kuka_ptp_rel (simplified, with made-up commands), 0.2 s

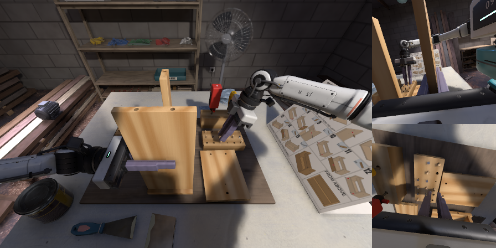R joints 86 37 -91 78 -79 75 128, 548 -152 92, 0 31 -95, -100 0 0, 18. L joints 77 65 -109 117 12 40 50, 356 38 214, 0 -100 1, -100 0 -2, 15. Torso joints 314. Base. Head 0 43. Camera 153 0 528, 73 0 -68, 0 -100 0

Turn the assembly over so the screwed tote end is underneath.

R: PTP_REL {A1 0.03, A2 0.03, A3 0.01, A4 0.06, A5 0.00, A6 0.01, A7 0.04}
L: PTP_REL {A1 -0.02, A2 -1.22, A3 -2.59, A4 -1.27, A5 2.08, A6 0.73, A7 -1.54}
L: GRIP(0.0)
